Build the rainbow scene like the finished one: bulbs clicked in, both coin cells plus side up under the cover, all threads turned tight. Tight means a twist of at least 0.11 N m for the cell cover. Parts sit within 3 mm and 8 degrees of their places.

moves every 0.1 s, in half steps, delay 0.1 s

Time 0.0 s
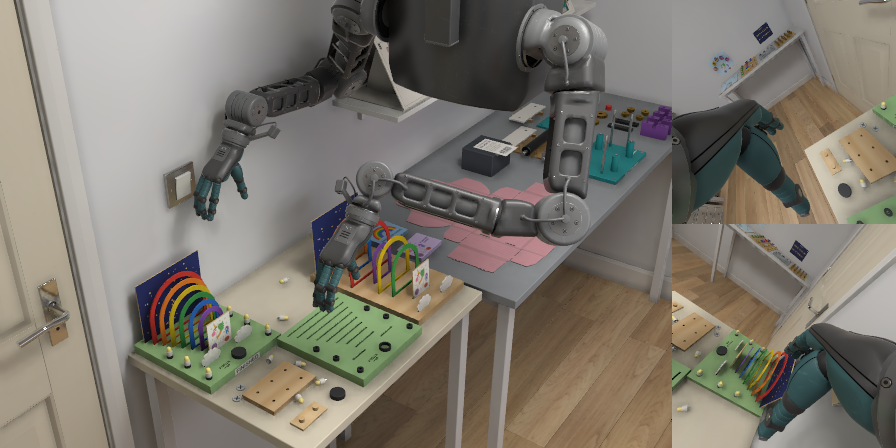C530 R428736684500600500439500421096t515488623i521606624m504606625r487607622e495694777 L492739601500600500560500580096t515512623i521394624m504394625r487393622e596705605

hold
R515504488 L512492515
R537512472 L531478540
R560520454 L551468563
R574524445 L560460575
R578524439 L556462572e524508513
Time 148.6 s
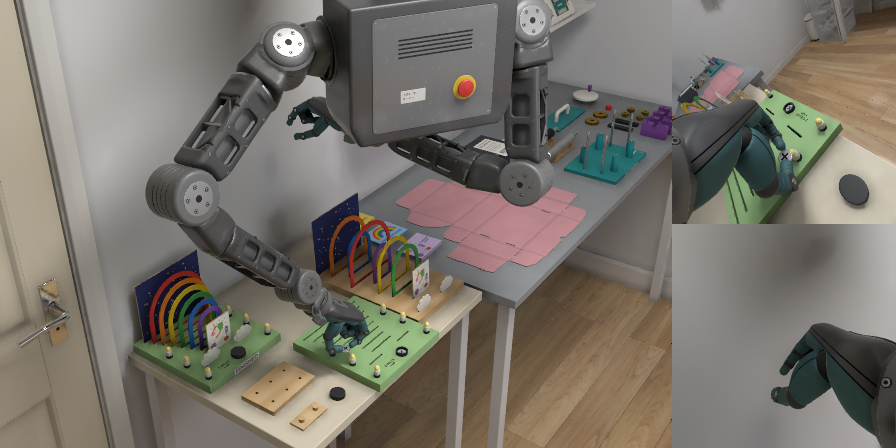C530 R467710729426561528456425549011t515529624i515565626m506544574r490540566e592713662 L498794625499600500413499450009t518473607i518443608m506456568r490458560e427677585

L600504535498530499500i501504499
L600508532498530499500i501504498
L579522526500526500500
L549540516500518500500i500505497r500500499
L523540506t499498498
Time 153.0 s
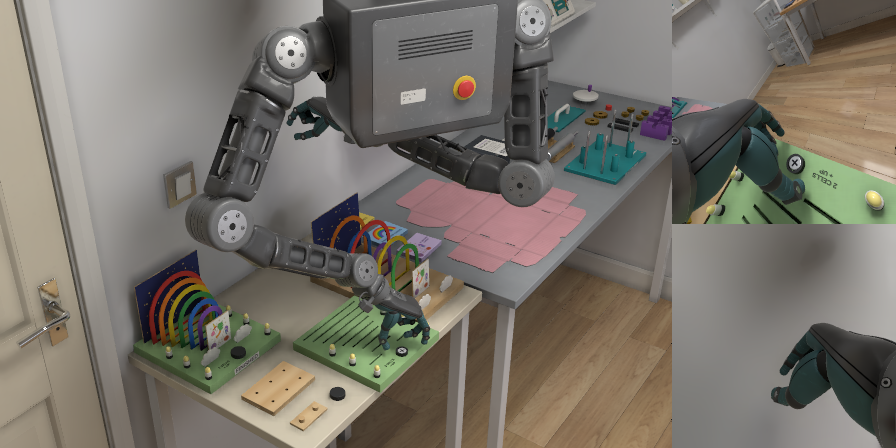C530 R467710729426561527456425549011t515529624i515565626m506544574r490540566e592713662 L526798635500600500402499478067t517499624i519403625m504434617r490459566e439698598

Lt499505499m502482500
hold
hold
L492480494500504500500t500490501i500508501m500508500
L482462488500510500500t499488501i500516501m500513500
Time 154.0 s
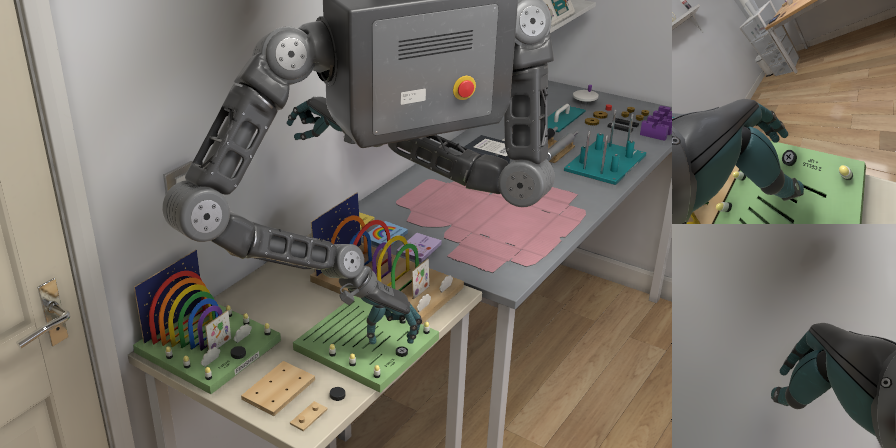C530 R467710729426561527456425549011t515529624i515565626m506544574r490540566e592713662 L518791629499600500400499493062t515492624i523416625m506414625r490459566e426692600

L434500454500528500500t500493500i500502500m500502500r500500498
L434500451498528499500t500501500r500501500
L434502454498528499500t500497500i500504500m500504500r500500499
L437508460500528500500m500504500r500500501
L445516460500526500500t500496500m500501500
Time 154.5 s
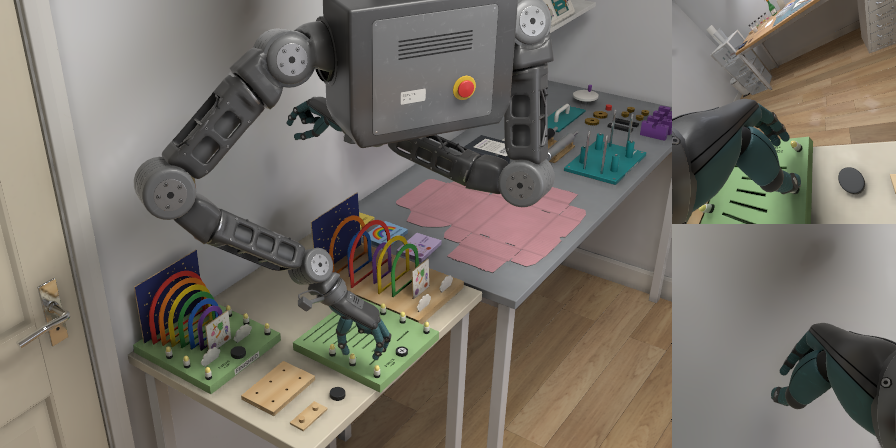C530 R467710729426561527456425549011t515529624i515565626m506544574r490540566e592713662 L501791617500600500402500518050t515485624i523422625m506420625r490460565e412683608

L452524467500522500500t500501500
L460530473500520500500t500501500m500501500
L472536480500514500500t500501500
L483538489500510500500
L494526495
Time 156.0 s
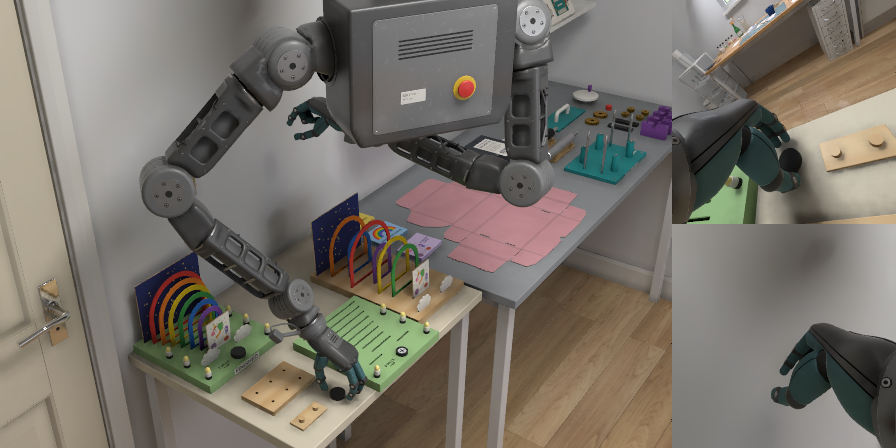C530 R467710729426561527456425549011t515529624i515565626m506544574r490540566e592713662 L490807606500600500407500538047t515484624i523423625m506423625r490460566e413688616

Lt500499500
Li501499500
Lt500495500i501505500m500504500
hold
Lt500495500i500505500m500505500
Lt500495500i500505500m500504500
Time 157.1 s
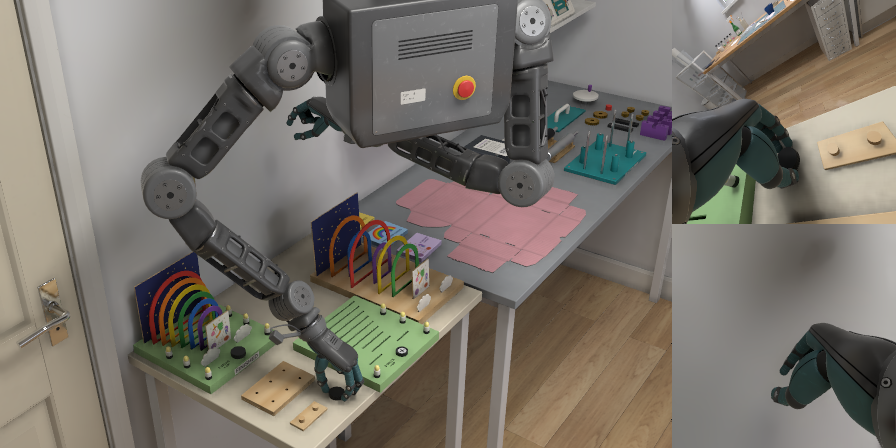C530 R467710729426561527456425549011t515529624i515565626m506544574r490540566e592713662 L489807606499600500408499538031t515479625i524434626m506433625r490460566e413689616

Lt500497500i499501500m501500500
Lt501488497i499505498m500504498r500500499
Lt502477494i498510497m500509496r500500497
L502500501t503469490i498514495m499513495
L502486501r500500497
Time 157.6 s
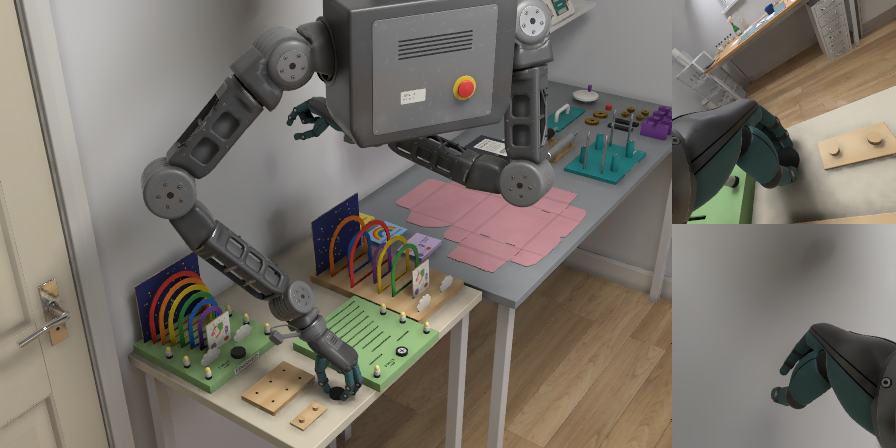C530 R467710729426561527456425549011t515529624i515565626m506544574r490540566e592713662 L490807606499600500407499538026t515476624i524436625m506434625r490460564e413689616

L503470503500498500500i498515495m499514494r500500497
L506450505500492500500
L516438513500484500500t503479494i498511497m500510496r500500497
L535434526500468500500t503480495i497510497m501510497r500499497
L556442543501452498500
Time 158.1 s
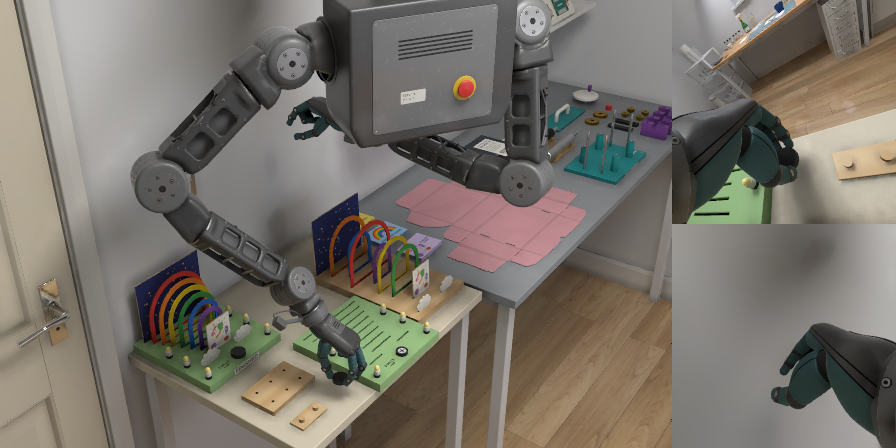C530 R467710729426561527456425549011t515529624i515565626m506544574r490540566e592713662 L492796608499600500405499531026t514475624i525436625m505434625r490459560e410683612

L574464555501440498500r500499498e543496424
L584486565501434498500t503476493i498512496m500511496r500499498e575512414
L590498567500432500500t503474492i498513496m499512495
L587502568500432500500t503471490i498515495m499514494r500499499
L582508564500434500500r500499499
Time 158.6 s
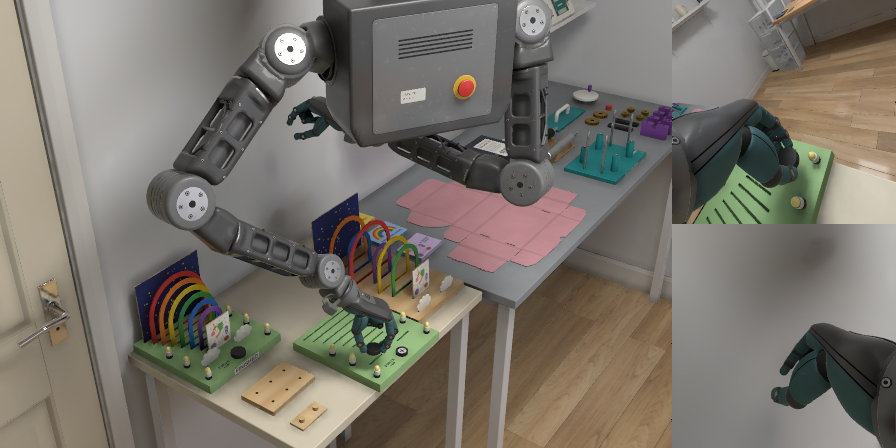C530 R467710729426561527456425549011t515529624i515565626m506544574r490540566e592713662 L512790623500600499403500477026t515475625i524436625m506434625r490458556e423683593

L574516558502438501500
L554532541502454501500
L531544522502472501500
L508534512502488501500t502475492i498513496m500512495
L505514504500496500500t502480495i498510497m500510497
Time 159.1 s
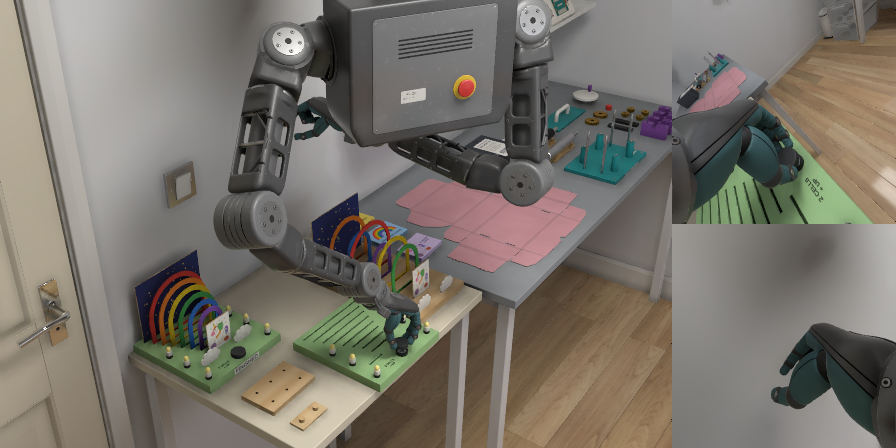C530 R467710729426561527456425549011t515529624i515565626m506544574r490540566e592713662 L525797633500600500420500440025t515475624i524436625m506434625r490457556e455686578

hold
Lt502480494m500510496
hold
L502504501
L502508501
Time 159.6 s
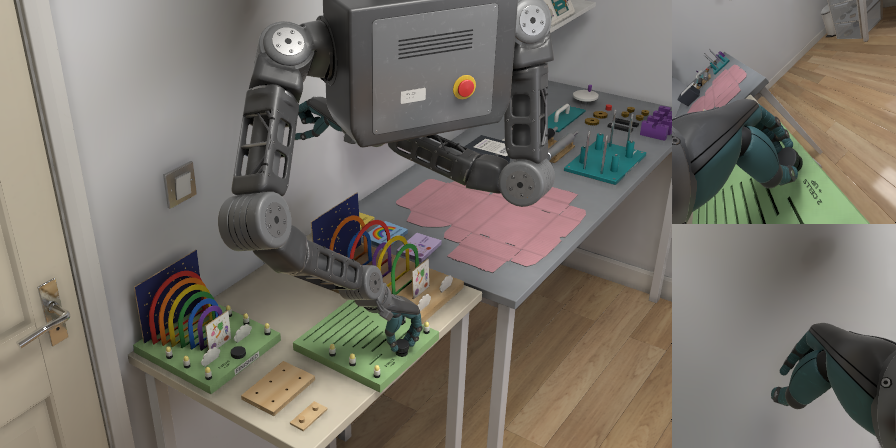C530 R467710729426561527456425549011t515529624i515565626m506544574r490540566e592713662 L526798634500600500420500440026t515476624i524436625m506434625r490457556e457687579

L502508501
L502506501
L501504498
L501504498
hold
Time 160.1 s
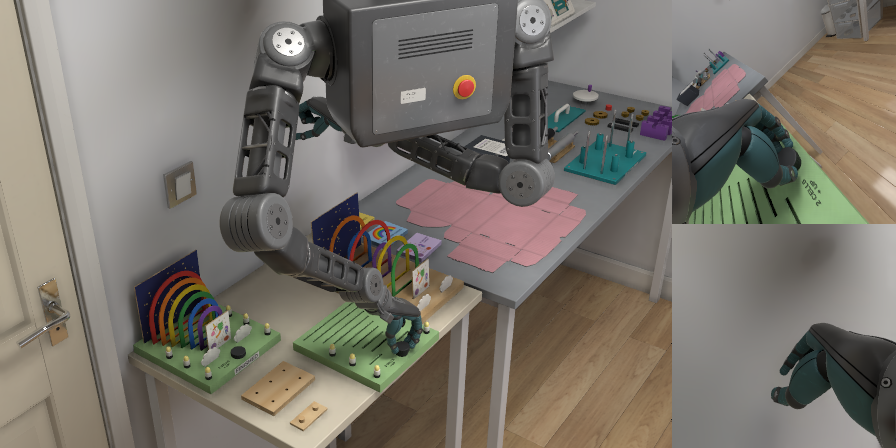C530 R467710729426561527456425549011t515529624i515565626m506544574r490540566e592713662 L526800634500600500420500440026t515476624i524436625m506434625r490457556e458688580

L500504500
Lt502478494i498511497m500510496
L500500500t502477493i498512496m500511495
Lt502474492i498513496m500512495
hold
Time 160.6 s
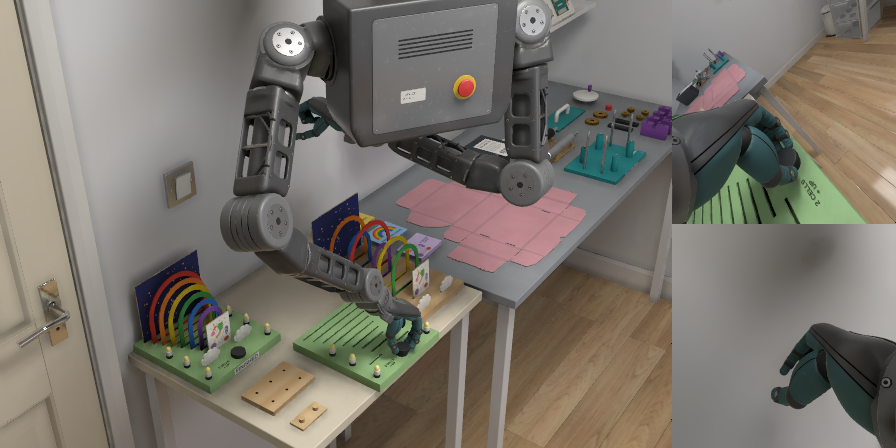C530 R467710729426561527456425549011t515529624i515565626m506544574r490540566e592713662 L526800634500600500420500440026t515475624i524436625m506434625r490457556e458688580

hold
hold
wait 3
L500498500
hold
L502498501500498500500
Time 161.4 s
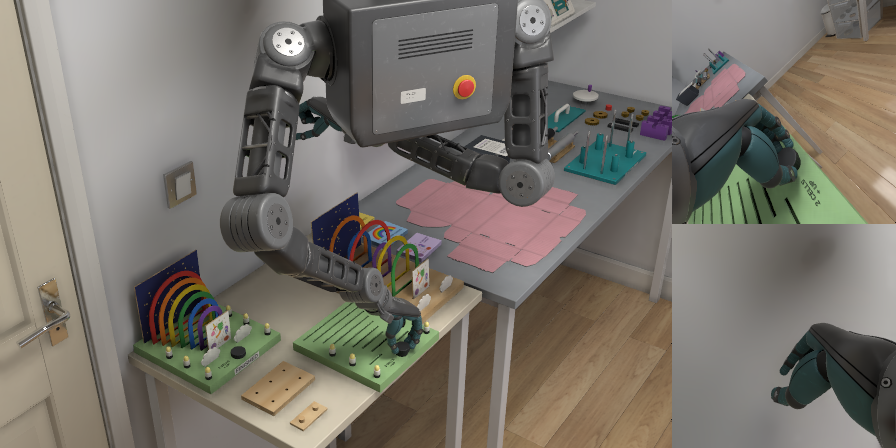C530 R467710729426561527456425549011t515529624i515565626m506544574r490540566e592713662 L526799634500600500420500440025t514475624i525437625m506434625r490457556e458688580

hold
hold
L499502502
hold
L500504500
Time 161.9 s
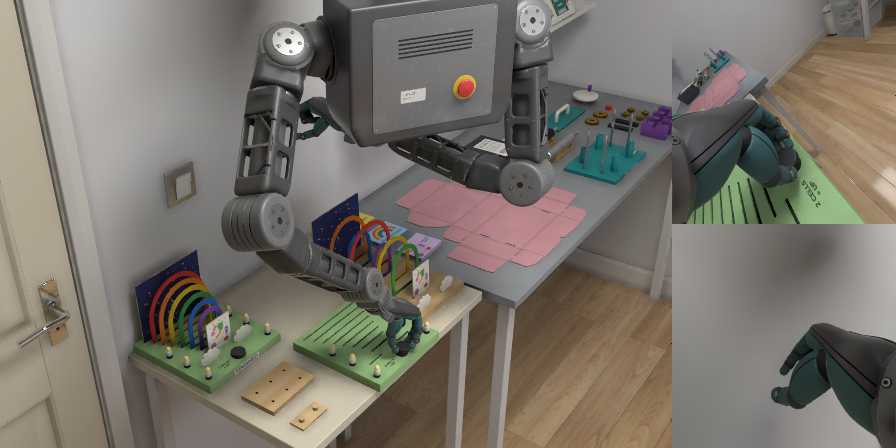C530 R467710729426561527456425549011t515529624i515565626m506544574r490540566e592713662 L526800634500600500421500439025t514475624i525437625m506434625r490457556e458688579

L500504500t504474492
L500504500
L500500500t505471490i497514495m500513494
hold
hold
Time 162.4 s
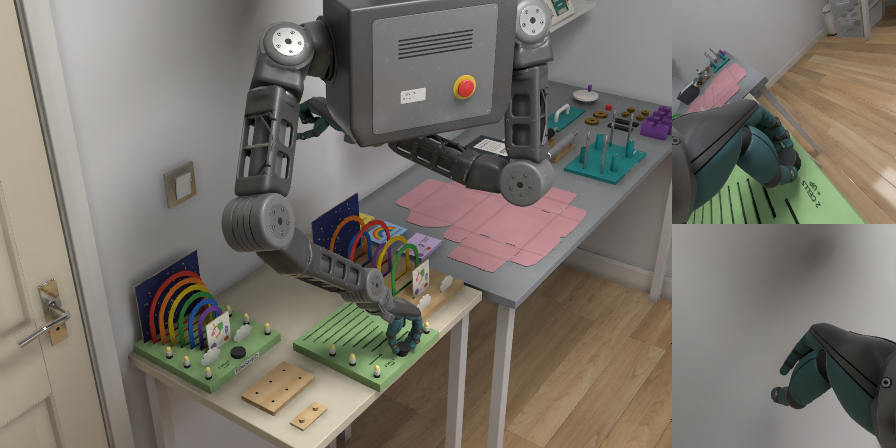C530 R467710729426561527456425549011t515529624i515565626m506544574r490540566e592713662 L526800634500600500421500439025t515475624i525437625m506434625r490457556e459688579

Lm499513495
hold
hold
hold
L500498500
Lt502473491
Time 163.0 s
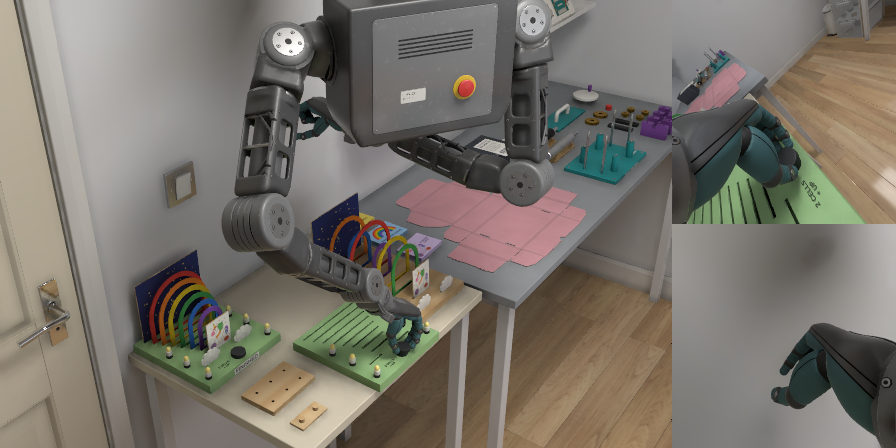C530 R467710729426561527456425549011t515529624i515565626m506544574r490540566e592713662 L526800634500600500421500439025t515475624i524436625m506434625r490457556e459688579

L501498498500502500500t501480495i498511497m500510497
L503498500
L503500500
hold
L501502498
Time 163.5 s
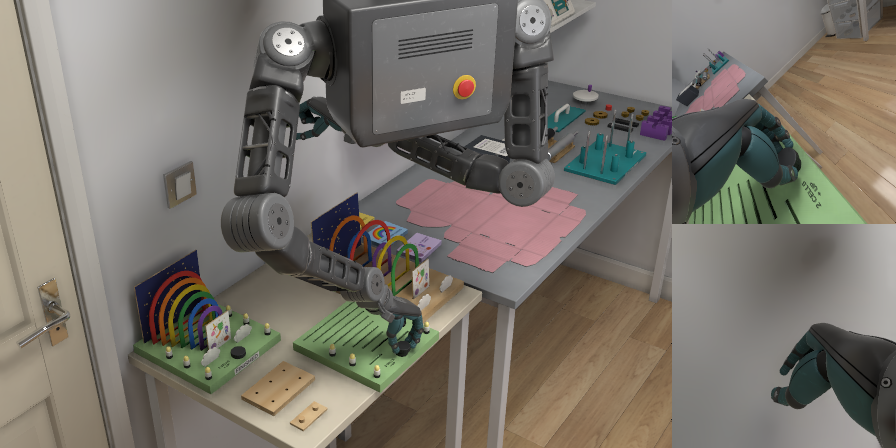C530 R467710729426561527456425549011t515529624i515565626m506544574r490540566e592713662 L527799634500600500420499440026t515476625i524436626m506434625r490457556e458688579

L500504500
hold
L500504500t502478494m500510496
L500500500t503475492i497512496m500511495
hold
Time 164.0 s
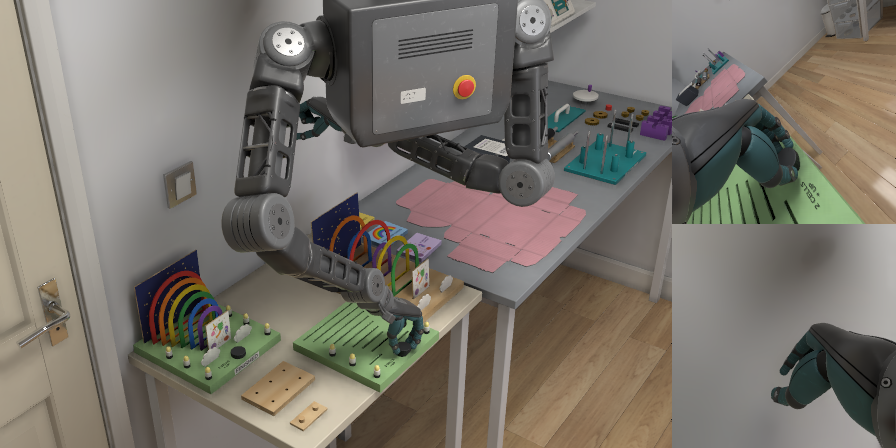C530 R467710729426561527456425549011t515529624i515565626m506544574r490540566e592713662 L527800634500600500420500440026t515476625i524437626m506434625r490457556e459688580

hold
hold
hold
hold
hold
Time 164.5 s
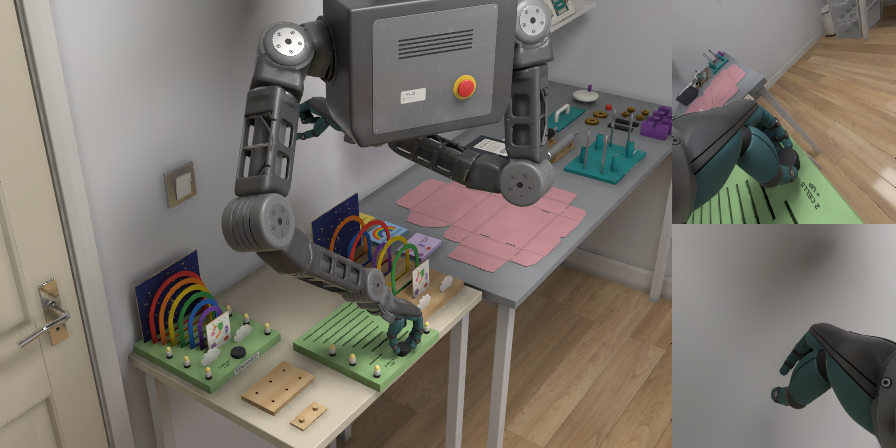C530 R467710729426561527456425549011t515529624i515565626m506544574r490540566e592713662 L527800634500600500420500440026t515475624i523436626m505434625r490457556e459688580

L500498500
L497496500
L494498501
L493500499502500501500
hold
L501502498t502476493
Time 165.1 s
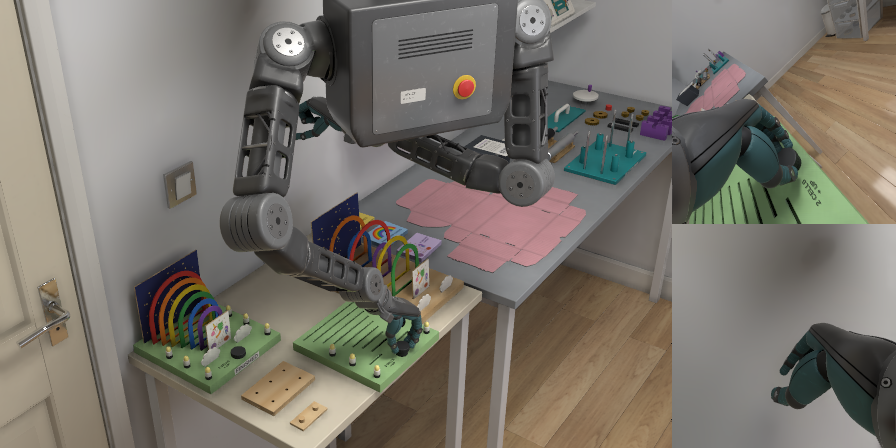C530 R467710729426561527456425549011t515529624i515565626m506544574r490540566e592713662 L526799634499600500420500440026t515475624i523436626m505434625r490457556e458688579

hold
L500504500
L500504500
L500504500
L500506500t502474492i499513495m500512495
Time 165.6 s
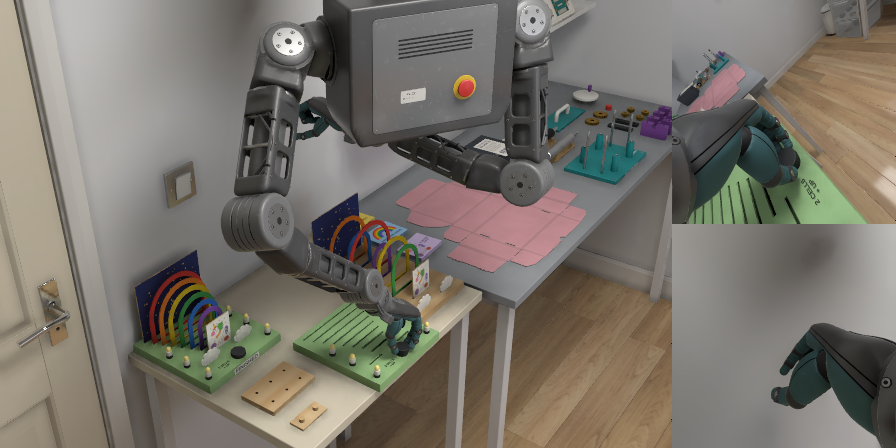C530 R467710729426561527456425549011t515529624i515565626m506544574r490540566e592713662 L526800634499600500420500440026t515476624i523436626m505434625r490457556e458688579

L500500500t502471491i498514495m500513495
Li498514495
hold
hold
hold
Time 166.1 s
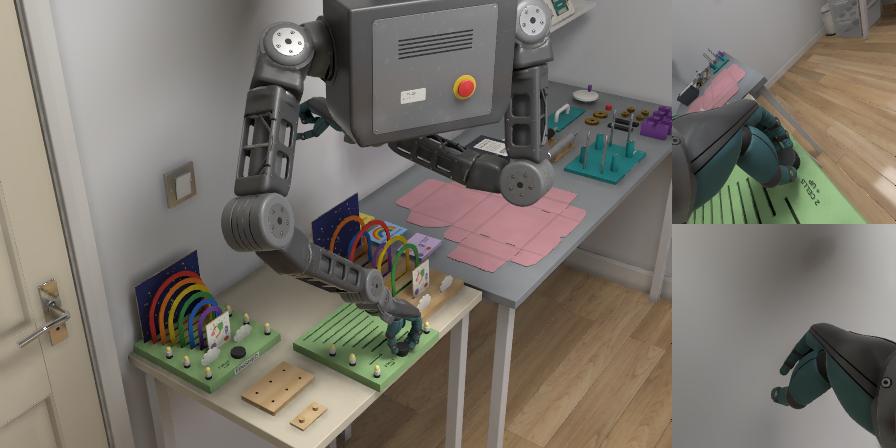C530 R467710729426561527456425549011t515529624i515565626m506544574r490540566e592713662 L526800634499600500420499440025t514475624i524437625m506434625r490457556e458688579

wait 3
L500498500
L500498500498500499500
L500498500
hold
L502500501
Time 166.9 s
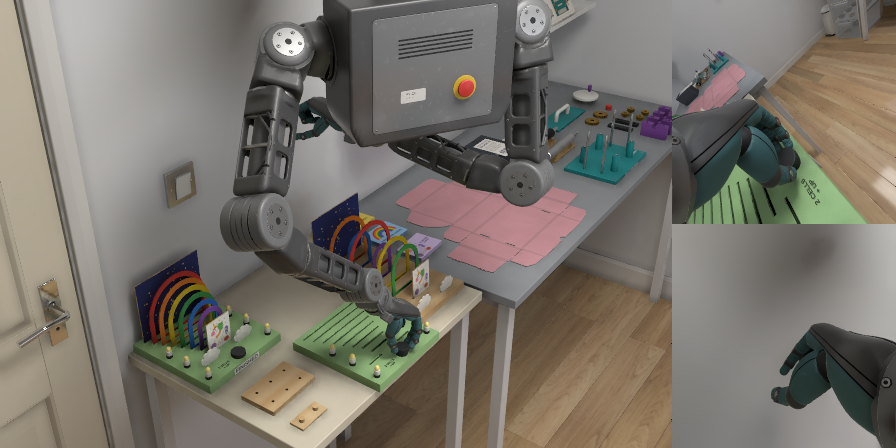C530 R467710729426561527456425549011t515529624i515565626m506544574r490540566e592713662 L526800634500600500420499440025t513475624i524437625m506434625r490457556e458688580

L500502500
L500504500
L501504498t505472491m500514494
L500504500
L500500500
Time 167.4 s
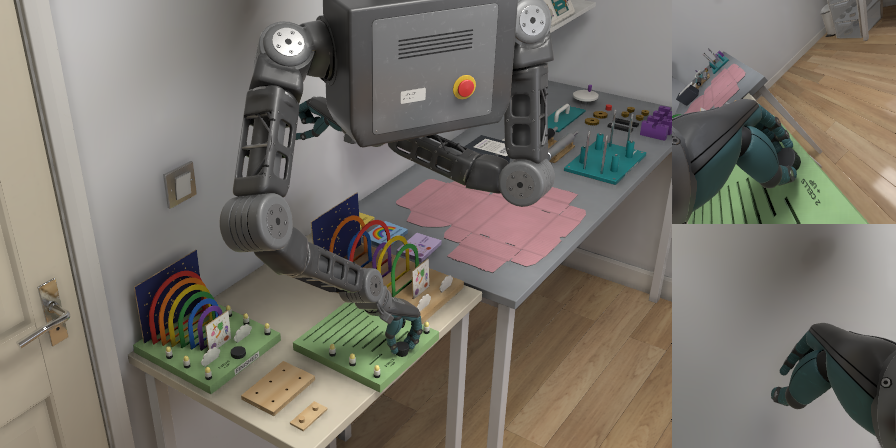C530 R467710729426561527456425549011t515529624i515565626m506544574r490540566e592713662 L526800634500600500420500440025t513475624i524437625m506434625r490457556e458688580

hold
hold
hold
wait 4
L500498500
L502496501
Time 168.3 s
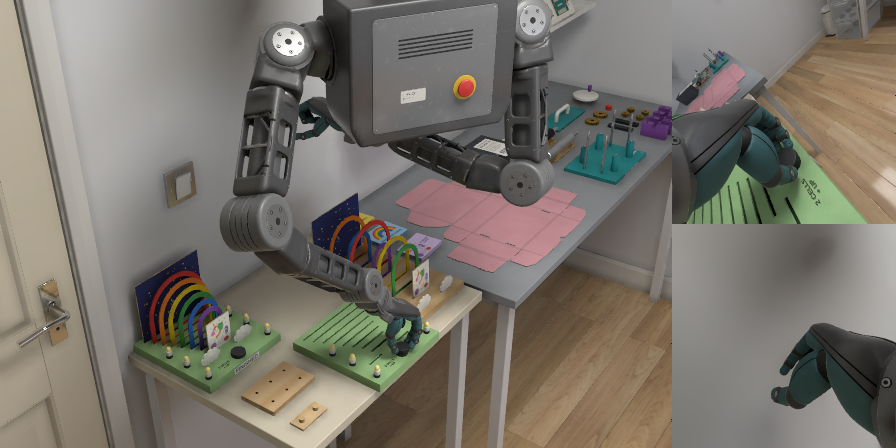C530 R467710729426561527456425549011t515529624i515565626m506544574r490540566e592713662 L526800634500600500420499440025t515476624i524437625m506434625r490457556e458688580

L503496503500498500500
L505498504
hold
L500504500
hold
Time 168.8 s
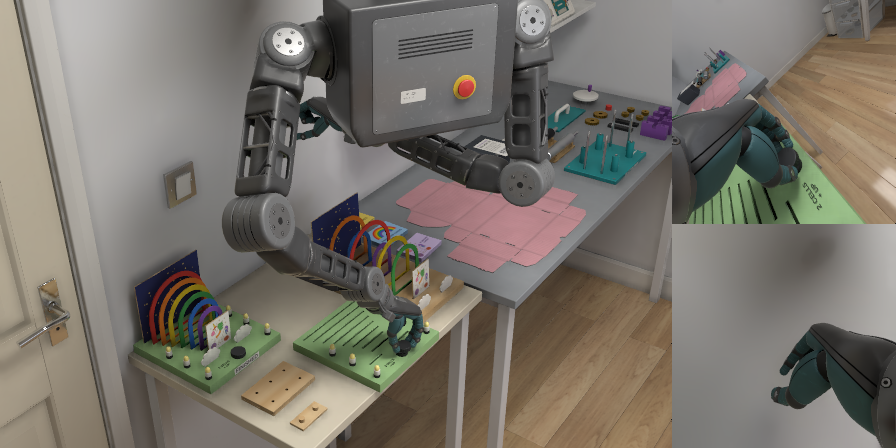C530 R467710729426561527456425549011t515529624i515565626m506544574r490540566e592713662 L527799634500600499421500439025t515476625i524437625m506435625r490457556e459688579

L500504500
L500504500
L500504500
L500506500
L500500500
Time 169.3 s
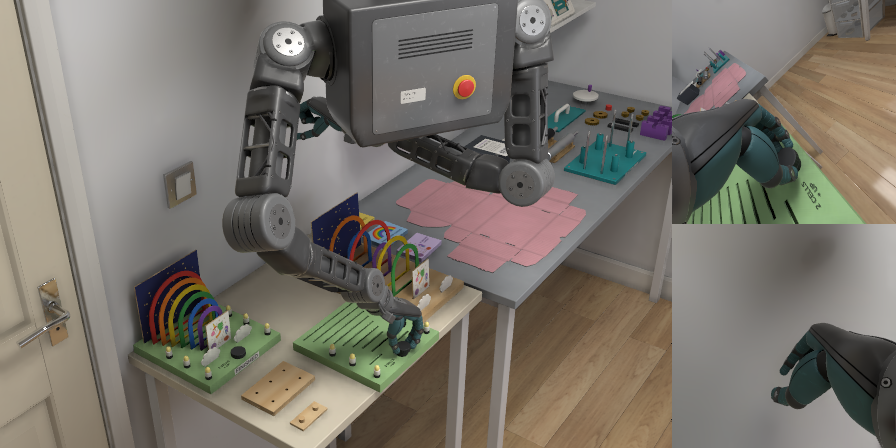C530 R467710729426561527456425549011t515529624i515565626m506544574r490540566e592713662 L527800634500600500421500439025t515476625i524437625m506435625r490457556e459688580

hold
hold
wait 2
Lt502471490
hold
L500498500
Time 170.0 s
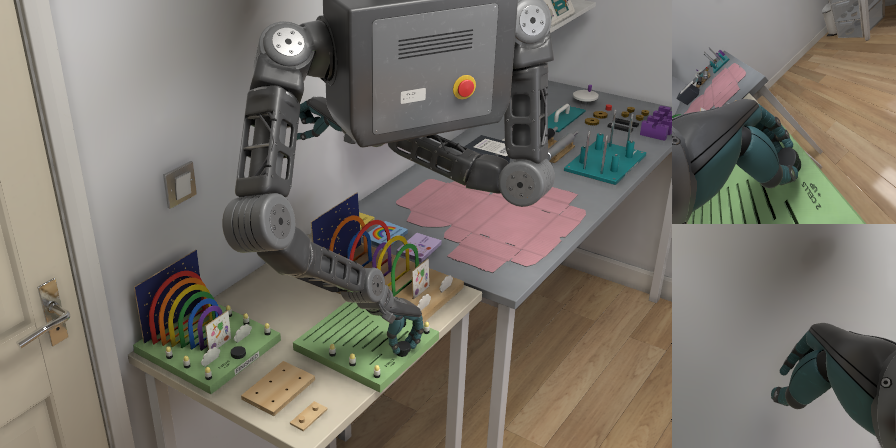C530 R467710729426561527456425549011t515529624i515565626m506544574r490540566e592713662 L527800634500600499421499439025t515476625i524437625m506435625r490457556e459688580

L498498499
L497498495500502500500
L495500493
hold
hold
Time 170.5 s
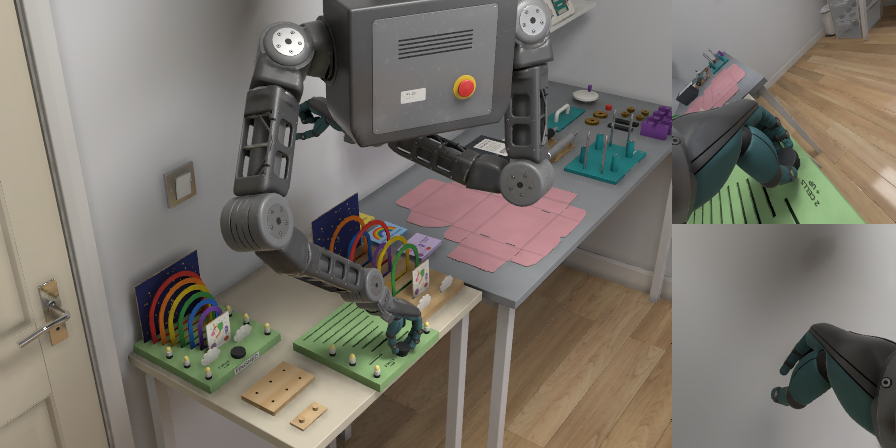C530 R467710729426561527456425549011t515529624i515565626m506544574r490540566e592713662 L526800633500600500420499440025t514475624i524437625m506434625r490457556e458688579

L500502500
L500504500
L500504500
L500504500
L500504500
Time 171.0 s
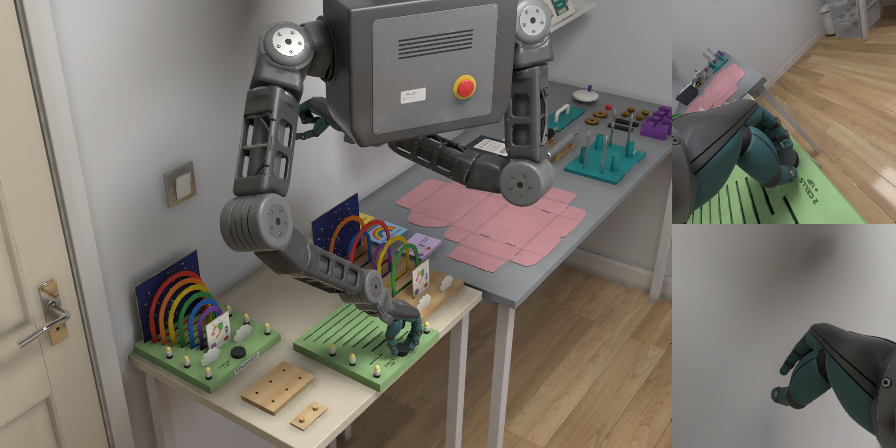C530 R467710729426561527456425549011t515529624i515565626m506544574r490540566e592713662 L526800633500600500420499440025t514475624i524437625m506434625r490457556e458688580

L500504500
L500504500
L500498500
hold
hold
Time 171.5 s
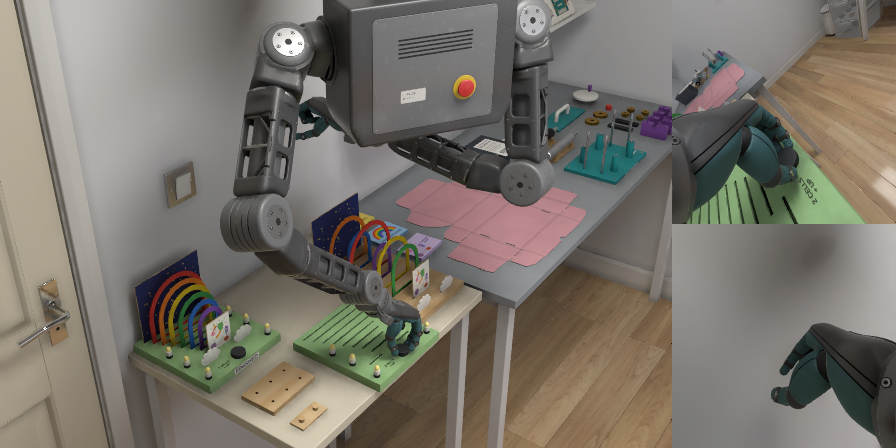C530 R467710729426561527456425549011t515529624i515565626m506544574r490540566e592713662 L526801633500600499420499440025t514475624i524437625m506434625r490457556e458689580

hold
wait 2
L502500501500544500500e439530546
L501500498500588500500e397554592
L496500502502610501500e400560617
L496500499500612500500e428556624
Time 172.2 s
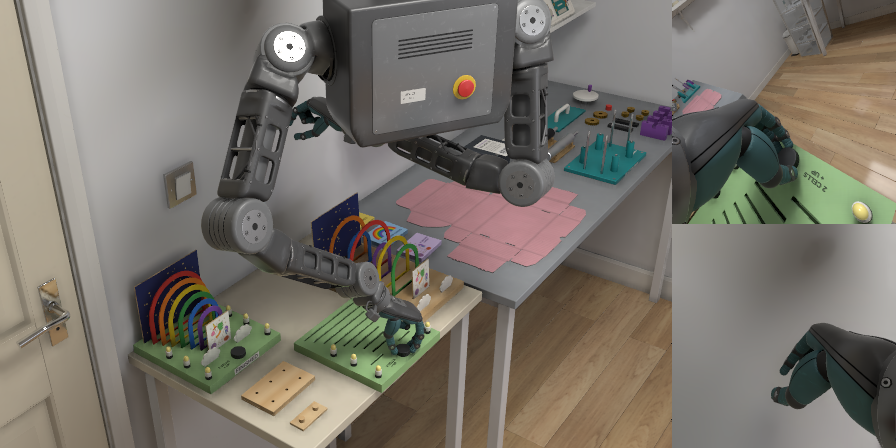C530 R467710729426561528456425549011t515529624i515565626m506544574r490540566e592713662 L526801633499600500404499473025t515475624i524436625m506434625r490457556e448694588

L496500499498614499500
L496500502498616499500
L496500502498614499500e509546613
L496498502498614499500
L496500502500614500500
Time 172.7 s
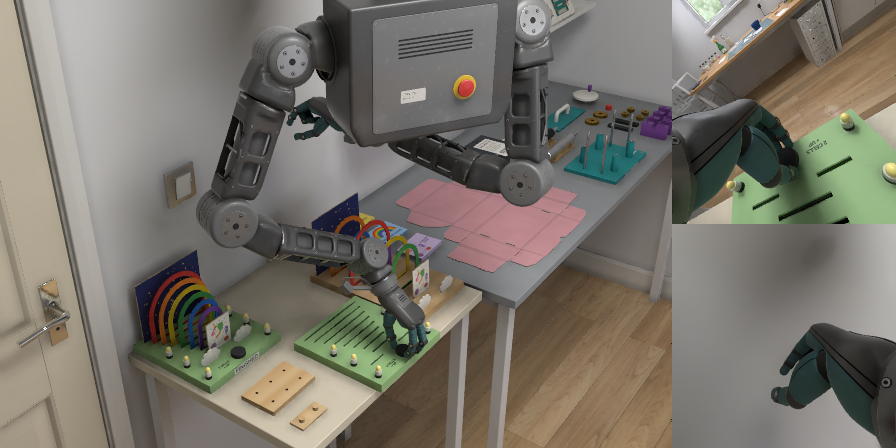C530 R467710729426561528456425549011t515529624i515565626m506544574r490540566e592713662 L526801633500600501425500566025t515475624i524436625m506434625r490457556e439707619

L497500503500614500500
L497500503499614502500
L497500503499614502500
L500500503500614503500
L500498503502612501500
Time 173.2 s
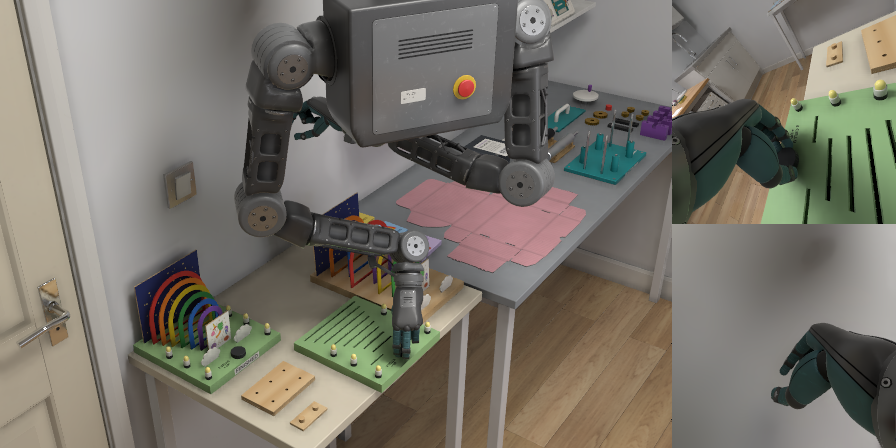C530 R467710729426561528456425549011t515529624i515565626m506544574r490540566e592713662 L526801634501600500515500599025t514475624i524437625m506434625r490457556e453714642

L500500503500612500500
L500500503500612500500
L500500503500612500500e562496525
L500500503502608501500e546500494
L502500501502594501500e528502479
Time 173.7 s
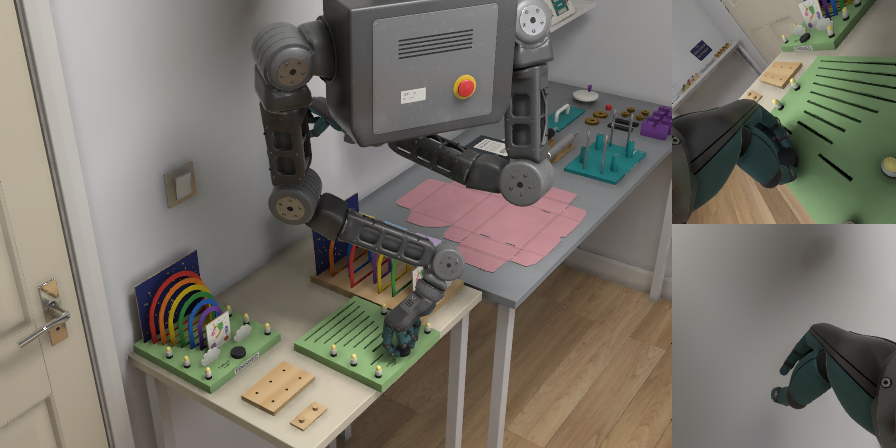C530 R467710729426561527456425549011t515529624i515565626m506544574r490540566e592713662 L526801635501600500591499541025t514475624i524437625m506434625r490457556e470715654

L500500500500576500500e512504476
L500500500499546502500
hold
L500500500500502500500
hold
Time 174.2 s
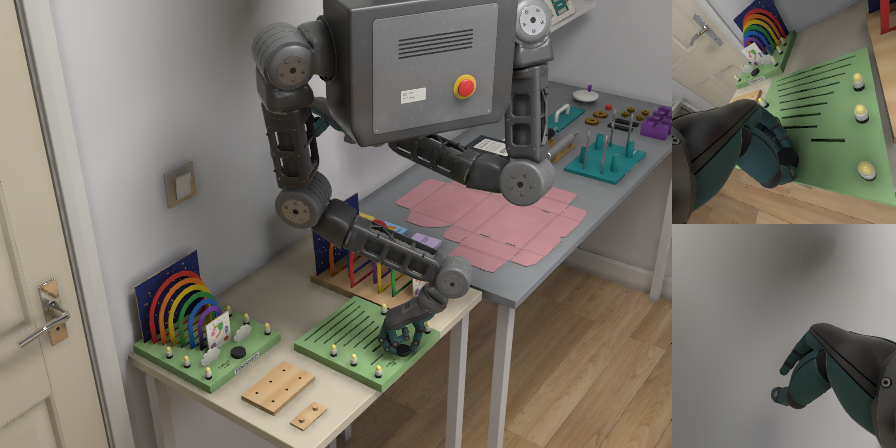C530 R467710729426561527456425549011t515529624i515565626m506544574r490540566e592713662 L526801635500600500600500496025t514475624i524437625m506434625r490457556e475715651

Lt502478494i498511497m500510496
Lt501493499i499504499m500504499
Lt500501500i500499500m500499500
Lt500503500i500497500m500497500
L500500500t500504500i500495500m500495500
Lt500504500i500491500m500493500r500502504
Lt501502500i500493500m500496500r500501505
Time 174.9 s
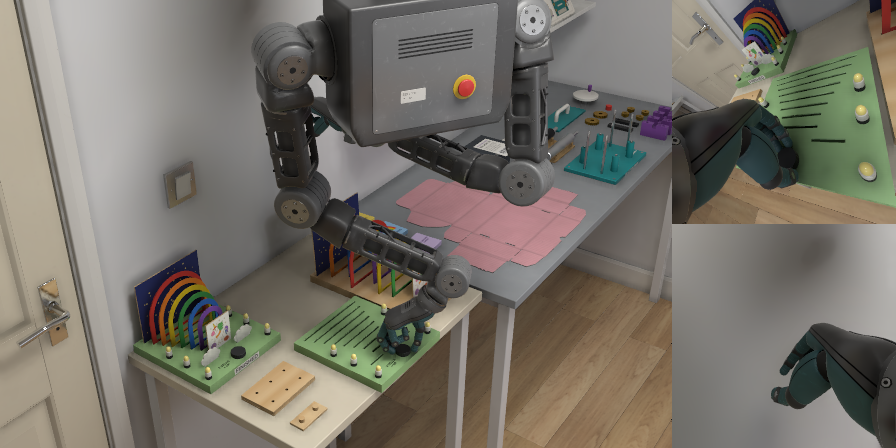C530 R467710729426561527456425549011t515529624i515565626m506544574r490540566e592713662 L526801635501600500600499496034t514480625i524432625m506430625r490457556e474715651

Lt501500500i500497500r500501506
L500498500500492500500t501499500r500501506
L500494497500458500500
L499492494500418500500t500499500m501500500r500501503
L498490496500394500500
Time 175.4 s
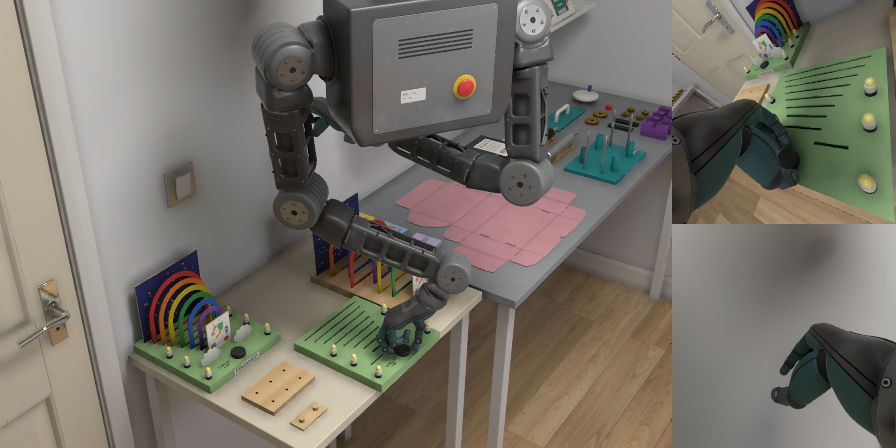C530 R467710729426561527456425549011t515529624i515565626m506544574r490540566e592713662 L526800634501600500599499515038t515480625i524427625m506427625r490459564e473715650

L498490499500390500500r500500501
L500494500500390500500
L500498497500390500500e451498443
L500500500500390500500
L498500499500390500500
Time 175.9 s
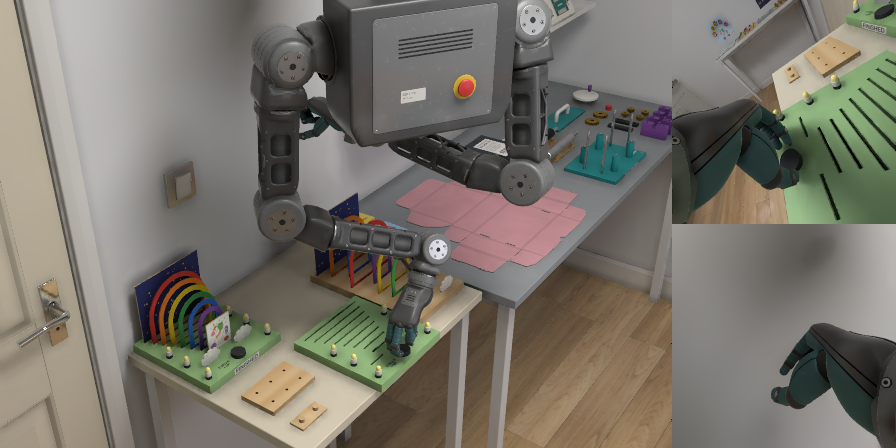C530 R467710729426561527456425549011t515529624i515565626m506544574r490540566e592713662 L526799634500600500542500591038t515480625i524428625m507427625r490459566e463716639

L499500502500390500500
L500500500500392500500
L501500498500392500500
L501500498500390500500
L500500500501390498500e468458402
